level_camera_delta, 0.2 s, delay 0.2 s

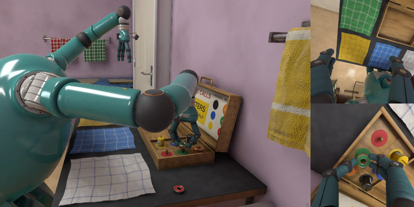R 112 341 733, 0 100 1, -86 -1 50, 26, tips 0 -21 145, 12 22 146, -12 22 146. L -165 66 1193, 0 100 0, 45 0 -89, 126, tips 0 75 145, 12 -74 147, -12 -74 147. Base. Camera 413, 0 25 97, 100 -2 0

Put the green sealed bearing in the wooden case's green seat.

R500508499500500500485t500509497i500492498m500491497 B500500500
